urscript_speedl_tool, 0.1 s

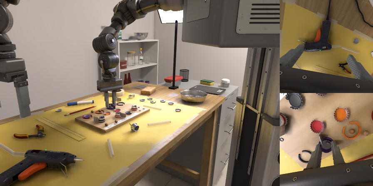R -141 323 922, 0 100 0, -84 0 -54, 25. L -320 172 468, 0 100 0, -89 0 46, 110. Base. Camera 357, 0 28 96, 100 0 0

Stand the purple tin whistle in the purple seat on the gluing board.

speedl(in_tool([0.000, 0.000, 0.000, 0.00, 0.00, 0.00]), a=5) # right
rq_move(175) # right
speedl(in_tool([0.000, 0.000, 0.000, 0.00, 0.00, 0.00]), a=5) # left
rq_move(0) # left
set_base([0.000, 0.000, 0.00])
